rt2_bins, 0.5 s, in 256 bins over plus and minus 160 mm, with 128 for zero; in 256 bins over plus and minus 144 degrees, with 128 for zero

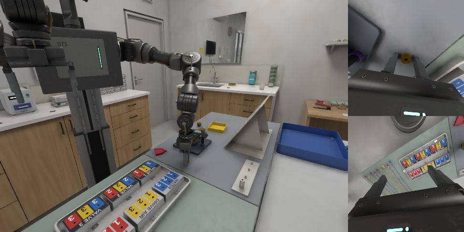R 460 -141 387, 0 0 -100, 0 100 0, 110. L 512 305 9, 0 0 -100, 66 -75 0, 42. Camera 1003 -117 465, -76 55 -33, 60 80 -3

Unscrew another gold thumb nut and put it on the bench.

0 128 128 128 128 128 128 0 128 128 141 128 128 128 157
